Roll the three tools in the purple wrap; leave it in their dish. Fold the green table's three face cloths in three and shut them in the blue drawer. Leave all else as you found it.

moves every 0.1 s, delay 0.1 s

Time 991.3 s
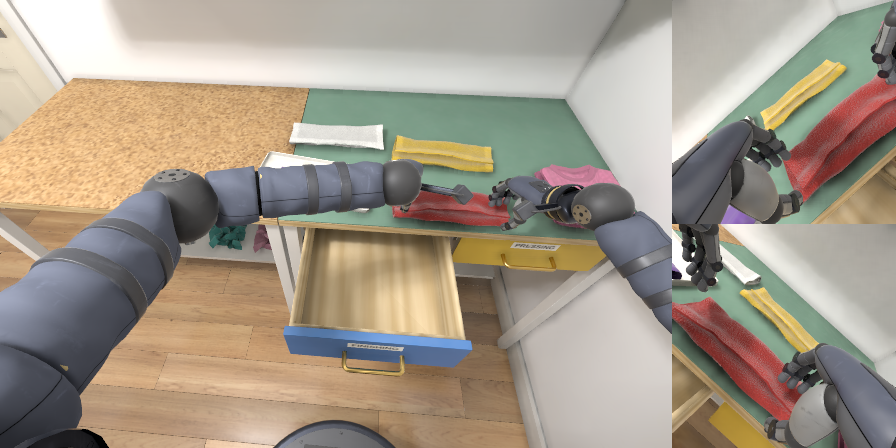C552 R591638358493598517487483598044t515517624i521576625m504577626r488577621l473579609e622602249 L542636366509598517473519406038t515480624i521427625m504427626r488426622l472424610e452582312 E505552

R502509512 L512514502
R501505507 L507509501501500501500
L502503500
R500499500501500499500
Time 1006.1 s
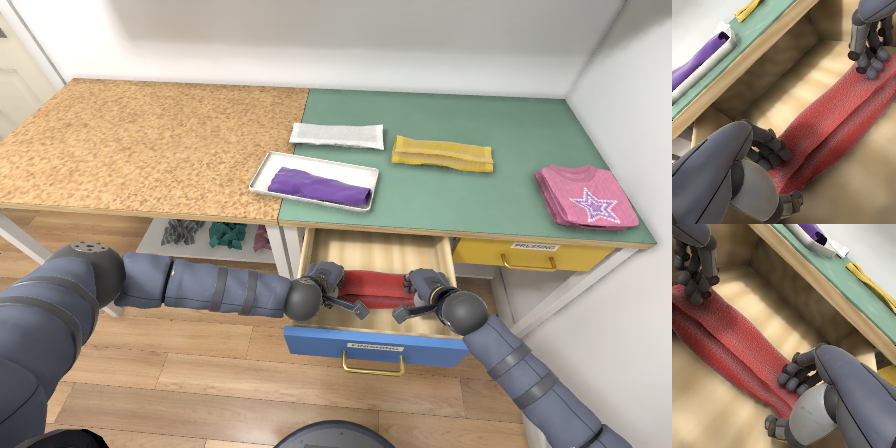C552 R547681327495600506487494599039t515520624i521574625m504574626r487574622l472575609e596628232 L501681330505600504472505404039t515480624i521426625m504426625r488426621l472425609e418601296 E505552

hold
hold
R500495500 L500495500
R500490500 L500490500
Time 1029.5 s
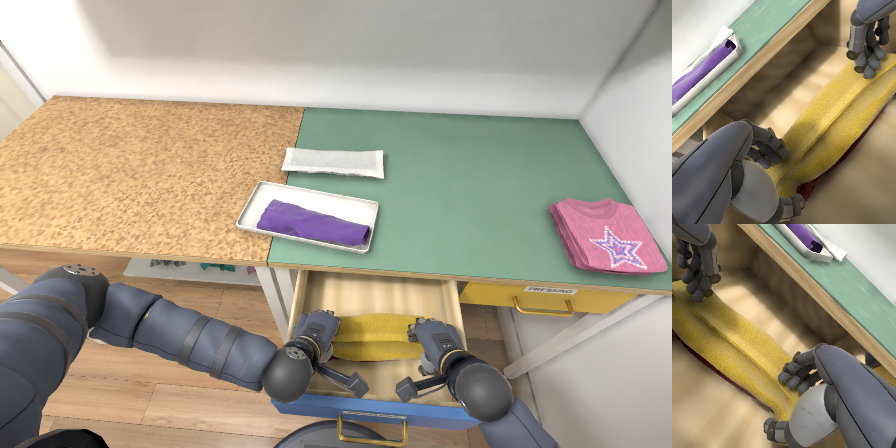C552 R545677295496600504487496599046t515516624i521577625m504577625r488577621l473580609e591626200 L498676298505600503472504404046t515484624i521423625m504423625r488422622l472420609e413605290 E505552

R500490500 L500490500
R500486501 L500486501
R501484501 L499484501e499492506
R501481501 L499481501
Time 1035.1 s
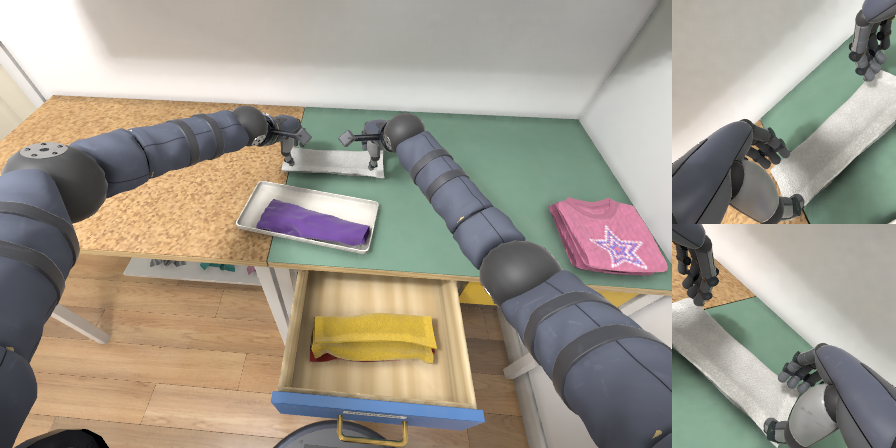C553 R522638402493598520487479597045t515517624i521577625m504577625r488577621l473579609e562598295 L475638406509598519472521406045t515483624i521423625m504423625r488422622l472420609e421572310 E505552

R500516498502500500500t500503500i500498500m500499500 L501516498t500497500i500502500m500500501l500501500
R500516499502500500500t500498500i501500500m500499500 L500515498502500499500t500502500i500499500m500501500
R500513499i500501500 L500513499
R500511499i500501500 L500511500m500501500
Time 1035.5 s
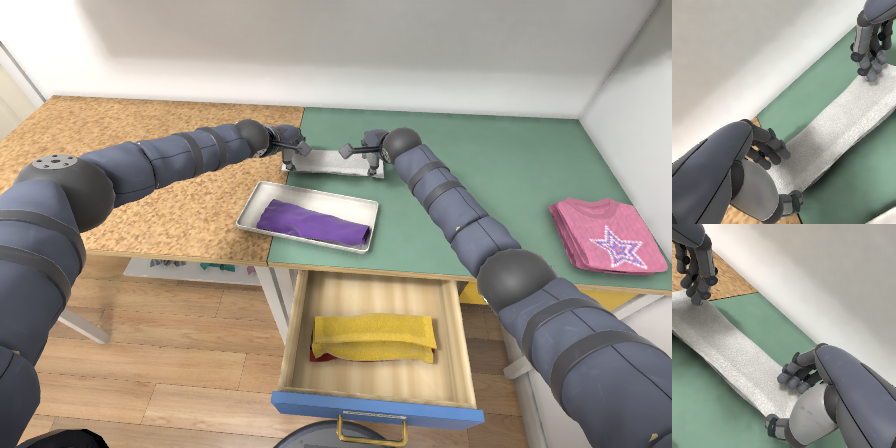C553 R522644402494597522487477596042t515519624i521575625m504576625r488577621l473579609e561601294 L475644405510597521473523407042t515481624i521424625m504424625r488424622l472421609e421576309 E505552

R500510499 L500510500
R500509500 L500509500
R500507500 L501507500
R500506500 L500506500
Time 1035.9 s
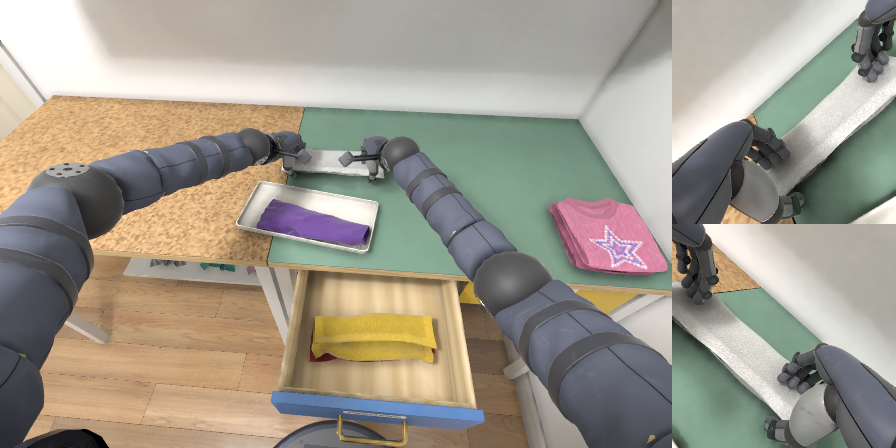C553 R522648401493597522487477596043t515518624i521576625m504576625r488577621l473579609e560601293 L476648405510597521473523407043t515482624i521424625m504424625r488424622l472421609e423578309 E505552

R500504500 L500505499
hold
hold
Rt500499501
Lt501502501
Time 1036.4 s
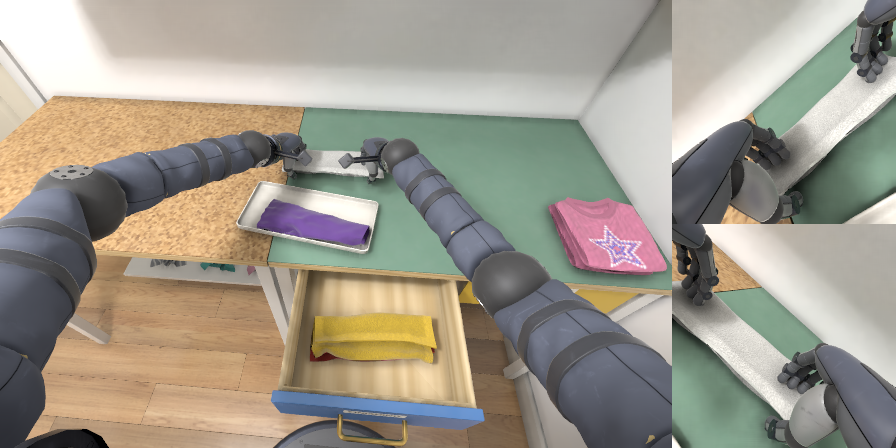C552 R522648402493597523486477596042t515519624i521576625m504576625r488577621l473579609e560601294 L476648406510597522473524407042t514481624i521424625m504424625r488424622l472421609e423579310 E505552

R501504500501500500500t500504500i500495500m500495500r500495500l500494500 L499504501501500500500t501496500i500505500m500505500r500506500l500505500
R501504500502500500500t500505500 L499504501502500500500
R501504500503501500500i500495500m500495500r500495500l500495500 L500504500503500499500i500505500m500505500r500506500l500505500
R501504501503501501500t500504500i500495500m500495500r500495500l500495500 L500503500503500499500t500496500i500505500m500505500r500506500l500505500
R501504500504500501500t500504500i500495500m500495500r500495500l500495500 L499503500504500499500i500505500m500505500r500506500l500505500
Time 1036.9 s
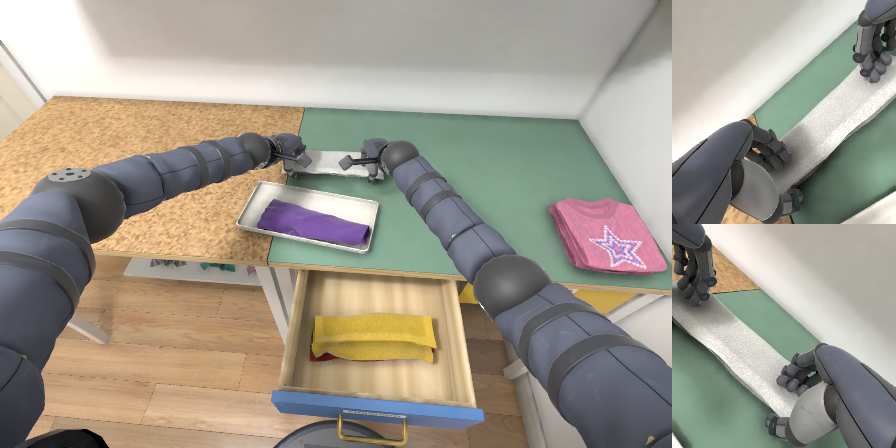C552 R522648402493597525487474596034t515523624i521571625m504571625r488572621l473573609e561602293 L475648406511596524473526407034t515478624i521429625m504429625r488429622l472426609e422580309 E505552

R501504500505500500500i500495500m500495500r500495500l500495500 L500504500505500499500t500497500i500505500m500506500r500506500l500505500
R501504500505500500500t500504500i500495500m500495500r500495500l500495500 L500504500505500499500t500497500i500505500m500506500r500506500l500505500
R501504500506500501500t500504500i500495500m500495500r500495500l500496500 L499504500505500498500t500497501i500505500m500506500r500506500l500505500
R501504500506500501500t500504500i500494500m500495500r500495500l500495500 L499504501506500498500t500497501i500505500m500506500r500506499l500505500
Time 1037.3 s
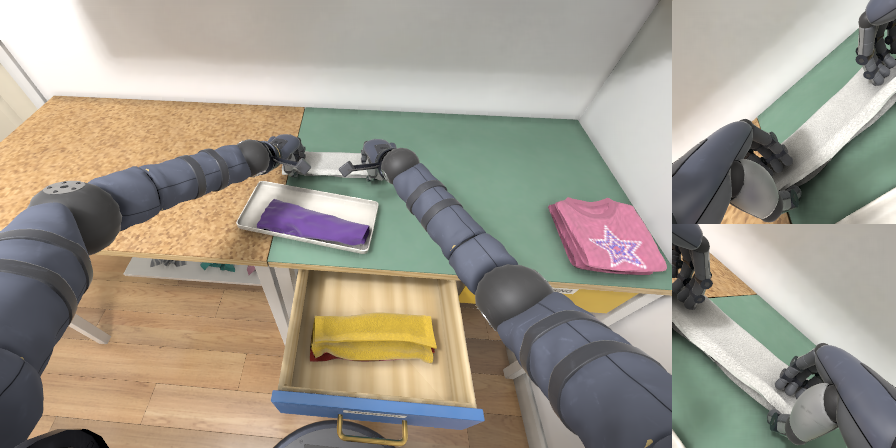C552 R522648402492594533487467593022t515528624i521564626m504565625r488564621l473566609e562606290 L476648406513594531473533410022t515473624i521436625m504436626r488438622l472434609e420585306 E505552

R501504499505500501500t500504500i500494500m500495500r500495500l500496500 L499504500506500499500t500497500i500505500m500506499r500506499l500505500
R501503500504500500500i500494500m500494500r500495500l500496500 L499504500504500499500t500495500i500505500m500506499r500506500l500505500
Rt500504500i500493499m500494499r500495500l500496500 Lt499495500i500505500m500506500l500506500
Rt500504500i500493499m500494499r500495500l500496500 Lt499496500i500506500m500505500r500505500l500506500
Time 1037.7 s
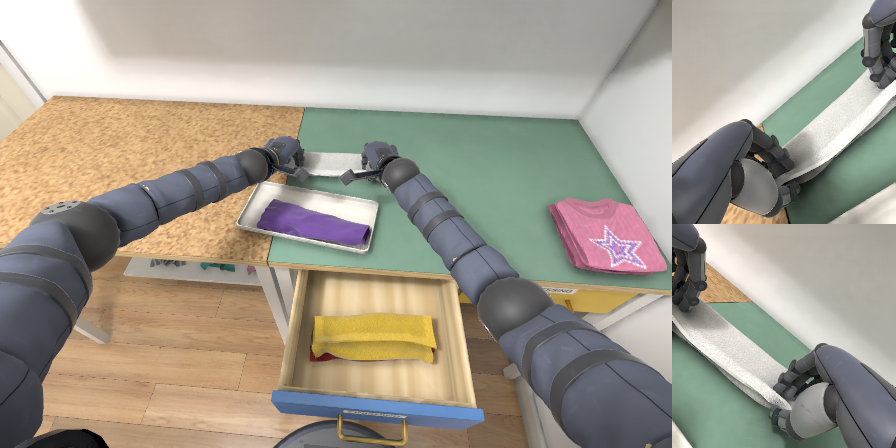C552 R522648402491592539487460591012t515532624i521558626m504559626r488558622l473561609e563609288 L476648405515592537474540412011t516468624i521442626m504443626r488445622l472440609e418589304 E505552

R501503500t500505500i500493499m500494499r500495500l500496500 Lt499495500i500506500m500506500r500506499l500506500
Rt500505500i500494500m500494500r500495500l500496500 Lt499495500i500507499m500507499r500506499l501506500
Rt500506500i500493499m500494500r500494500l500496500 Lt499494500i500508499m500508499r500505500l501506500
Rt500508499i499493498m500493499r500494500l500495500 Lt499496499i500506498m500504498
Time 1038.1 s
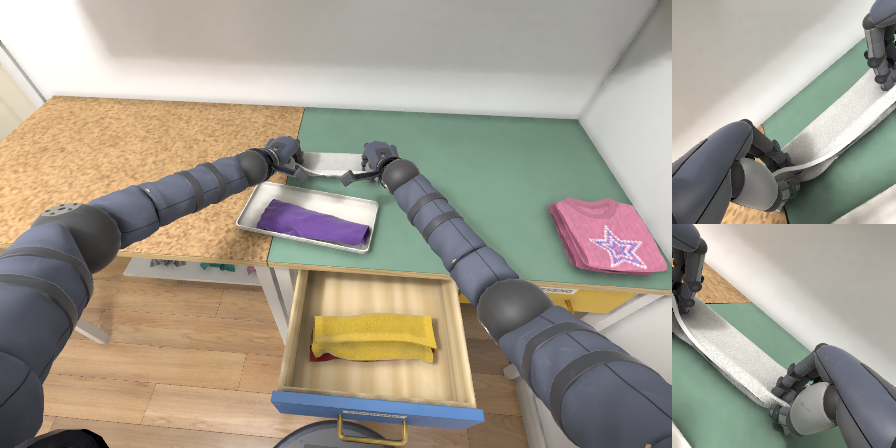C552 R522648402491591540487460591006t515533625i522554627m504554626r487553622l473555609e563609288 L476648406515591538474540412005t516466625i521446626m503447627r487450622l472448610e418589304 E505552

Rt500505499i499495499m500495499l500495500 Lt500487496i499509497m501506497
Rt501513496i499492497m501495497r500497499l500496500 Lt501478493i499512496m501509496r500502499
Rt502521493i499488495m501493496 Lt501473490i498514495m501510496
Rt502526490i498485494m501492496 Lt501473490m501509496
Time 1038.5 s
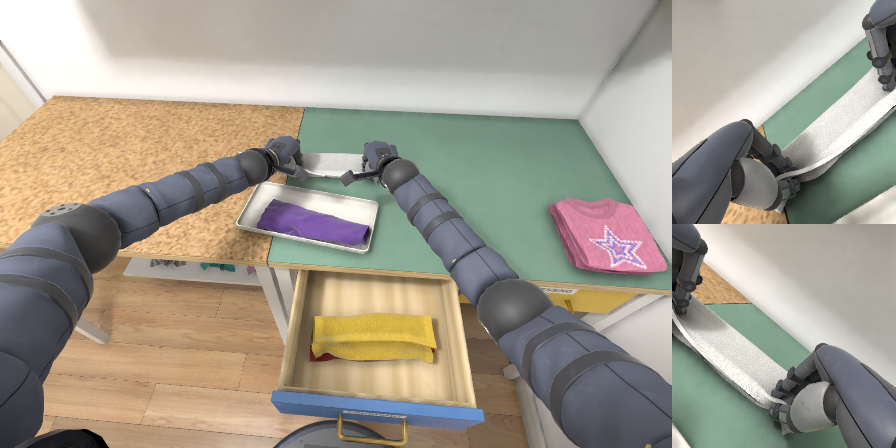C552 R522648402491591540487459590003t515534626i522552626m503552627r487548622l473550609e563609288 L476648406515591538474541412003t516467626i521449626m504449626r487452622l473451609e418589304 E505552

hold
hold
hold
R502501500 L498501501
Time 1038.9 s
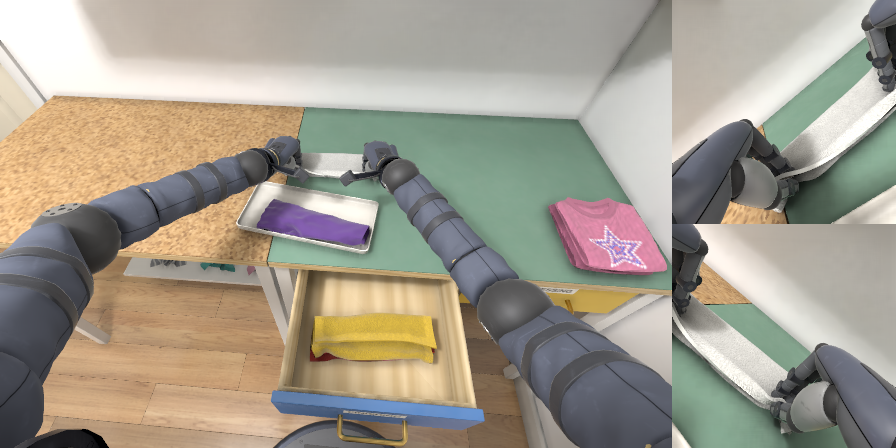C552 R522648402491591540487459590000t515536625i521551626m504551626r487548622l473549609e563609288 L476648405515591538474541412002t515466626i518448626m504450626r487453622l473451609e418589304 E505552

R502498500 L498498500
R502497500 L498496500e497494501
R502494500 L498494501e497493502
R501493500 L498492500e496494501
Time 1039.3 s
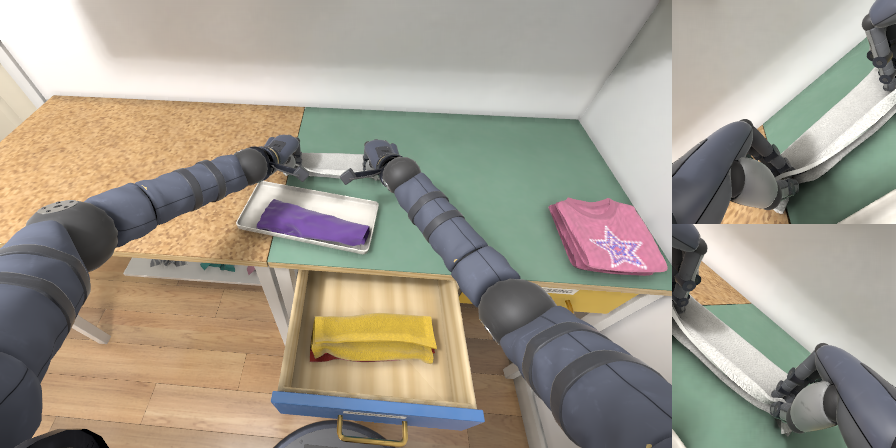C552 R522646401491592539487460591000t515536625i521551626m504551626r487547622l473549609e564609287 L476646405515592537474540412002t515466626i518448626m504450626r487453622l473451609e418587304 E505552

R501493500 L498493500e496496500
R501495500 Le498497500
L499498500
L499499500
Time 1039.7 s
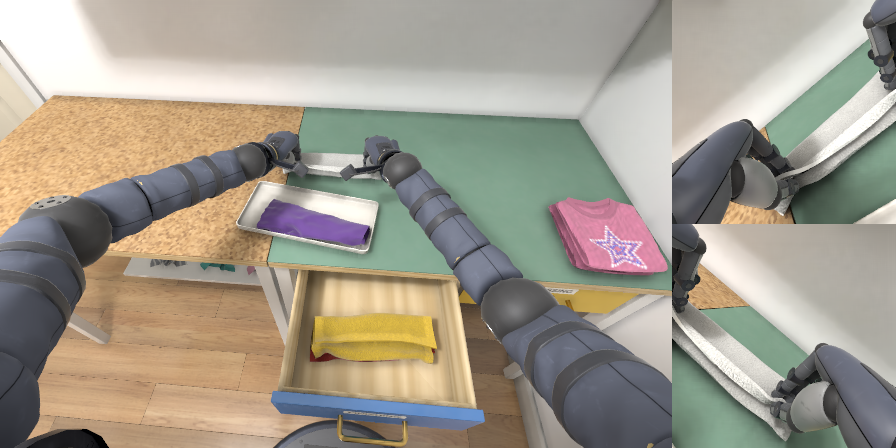C552 R522644401491592539487460591000t515536625i521551626m504551626r487547621l473549609e564608288 L476645405515592537474540412001t515466626i518448626m504450626r487453622l473451609e417586304 E505552

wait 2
R501500502 L499500501
R501500505499500500500 L499500503499499501500
R501501507498500500500 L499500504
R502501508498500500500 L500499504499500501500
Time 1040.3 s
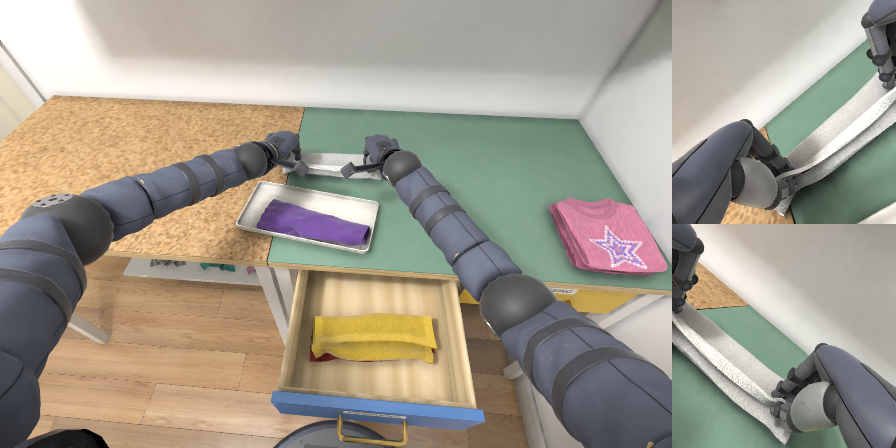C552 R522645403491592538487461591000t515536625i521551626m504551626r487547621l473549609e563606290 L476645406514592536474539412001t515466626i518448626m504450626r487453622l473451609e418586305 E505552

R502500505 L499500503
R501499502 L498499502499500500500
hold
L499499500
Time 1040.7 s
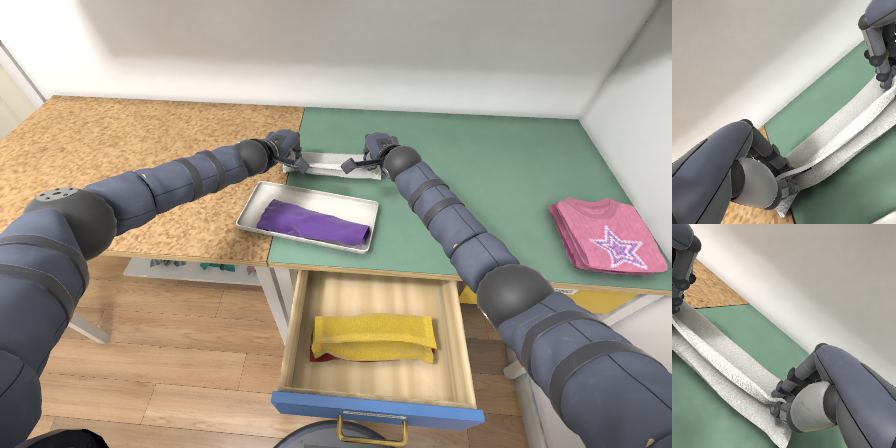C552 R522645405491592537487462592000t515536625i521551626m504551626r487547621l473549609e562605291 L476645407514593535474538411001t515466626i518448626m504450626r487453622l473451609e419585306 E505552

hold
Rt502522492i499487495m501495497r500501500l499501500 Lt503475491i501513495m501506496r500499500l499499500
R501500500498500499500t501509496i500500499m500506499r499509502l497509502 L499499501499500501500t501489496i502500499m500495499r499488502l498493501
R501499501497500499500t500488499i501519501m500521501r499527502l497522502 L499499501497500501500t500510499i503481501m500477500r498478502l497478502
R500499501497500499500t500476500i500530500m500525501r498532500l500529500 L499499501497500501500t500522499i502472500m500474500r499472501l499471500
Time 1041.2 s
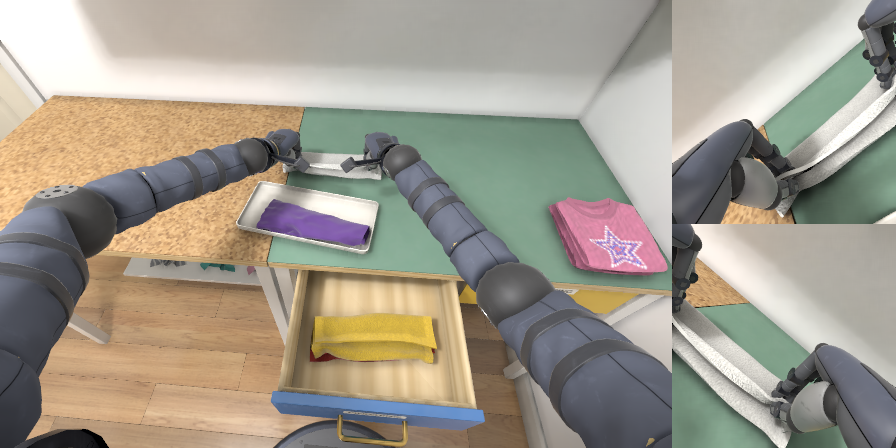C552 R523644405492593535487464592007t515535624i521556627m504559626r486559623l470560611e562603292 L476645407514593533474536410008t515466625i520444627m504442626r486441623l470442611e419583307 E505552

R500499501497500500500t500474500i500528498m500523500r501523499 L500498501497500501500t500525499i501474498m500476499r501476499l501478499
R499498501497500500500t500485500i500515498r502511498l501511499 L501498501497500501500t500515499r502487498l501488499
R500498500497500500500m500506499l501506499 L501498501497500501500t500505499r501494498l502493499
R500499500496500500500l501504499 L501498501497500501500i500499500
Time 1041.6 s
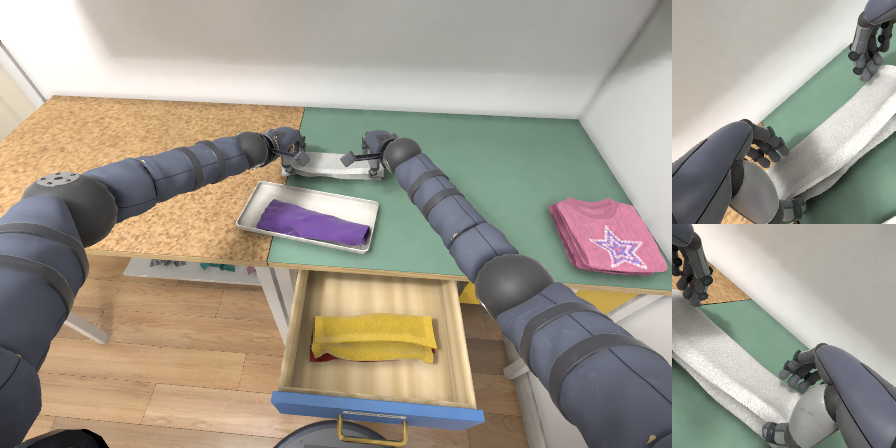C552 R523644405492595530487469594055t515511624i521582625m504581626r488582622l471582610e561601293 L475644407512595529473531409055t515489624i521418625m504418625r487419622l471418610e421579308 E505552

R500498501497500499500t500501500 L500498501497500501500t500499500r500499500
R499497501497500499500t500501500 L500498501497500501500t500499501
R500498500497500500500 L500498500497500501500
R500498500497500500500 L501497501497500501500e505490504
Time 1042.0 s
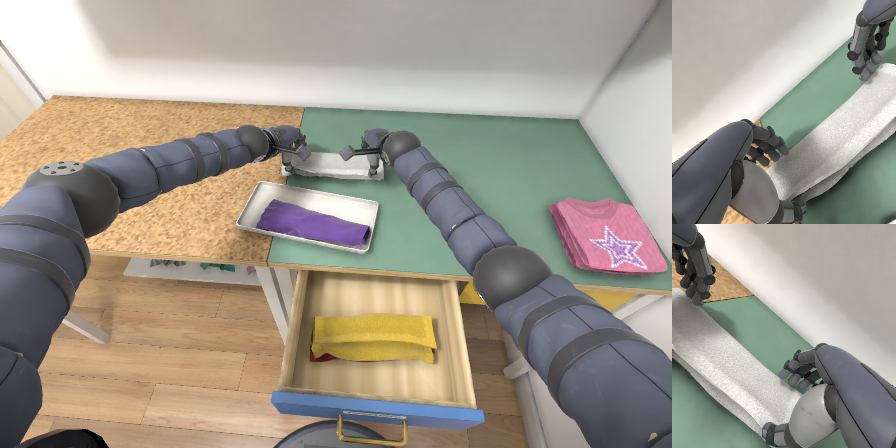C552 R523643405493596526487473596055t515512624i521582625m504582625r488582621l472584609e560599295 L475643407511596525473527407055t515488624i521418625m504418625r487418622l473416609e422577310 E505552

R500498500497500499500 L501498501497500501500
R500497500497500499500 L501498501497500501500
R500497500497500500500 L500498501497500501500
R499497500497500500500e501491505 L500497501497500501500
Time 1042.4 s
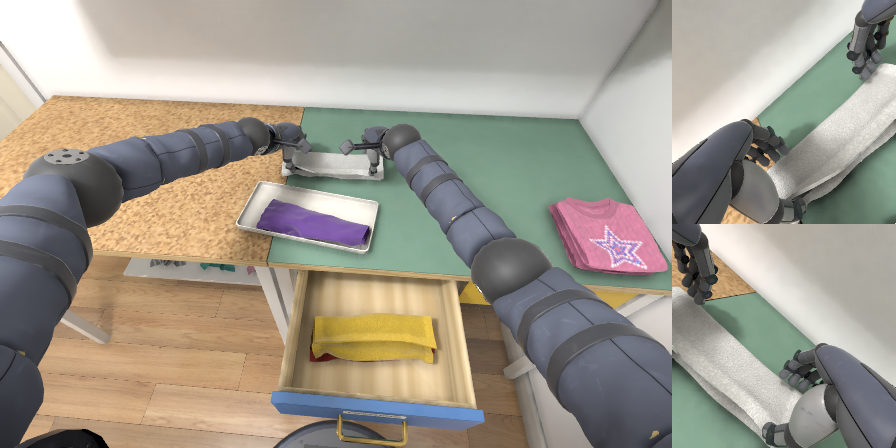C552 R523643405494597521487478597055t515512624i521582625m504582625r488582621l472584609e559596297 L476643408510598520473522406055t515488625i521418625m504418625r487418622l473416609e424574311 E505552

R500497500497500500500e502491505 L500497500497500501500
Re501495503 L501498500
L500499500
hold
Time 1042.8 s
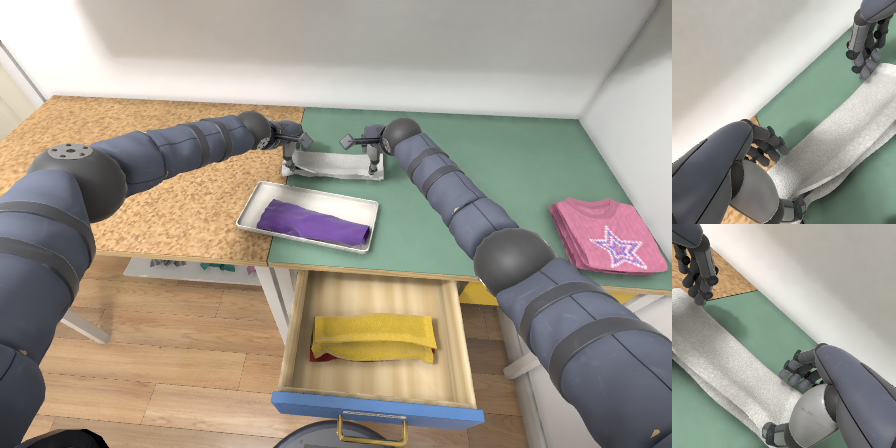C552 R523642405494598519487481597055t515512624i521582625m504582625r488582621l472584609e559594298 L476642408509598517472519406055t515488625i521418625m504418625r487418622l473416609e425573312 E505552

hold
hold
R499501496501500500500 L500501497501500500500
R498502492 L500502494
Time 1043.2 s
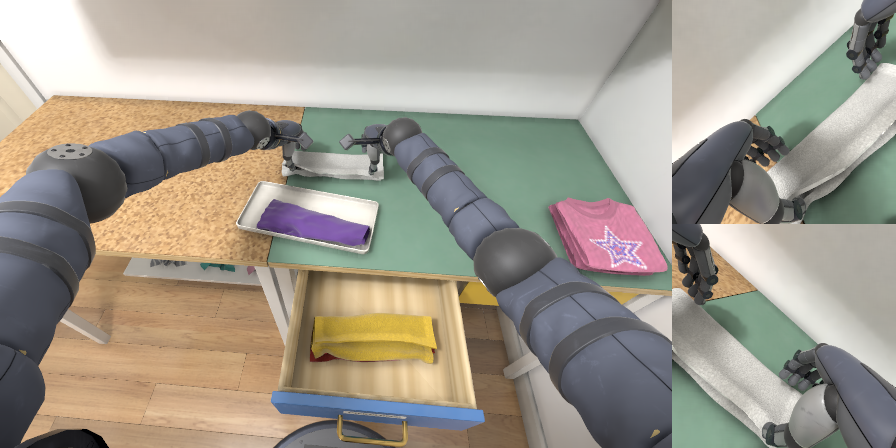C552 R523642405494598519487480597055t515512624i521582625m504582625r488582621l472584609e559594298 L476642408509598518473519406055t515488625i521418625m504418625r487418622l473416609e425573312 E505552

R498503491501500500500 L500503493502500499500
R498503493502500500500 L501503495
R499504497 L500504498
R500506500 L500505500
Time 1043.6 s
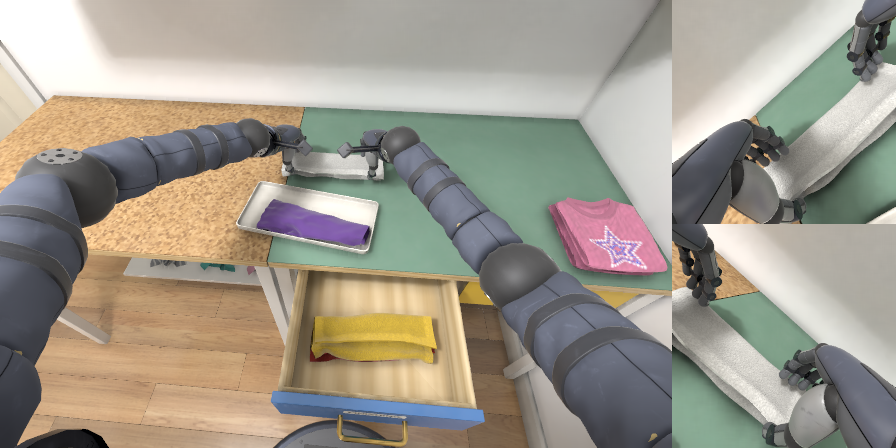C552 R522643402494598521487478597055t515512624i521582625m504582625r488582621l472584609e562598295 L476643405510598520473522406055t515488625i521418625m504418625r487418622l473416609e423574311 E505552

R500505501 L500506500
R500505500 L500506499
R500506499 L500506500
R500508499 L500507500
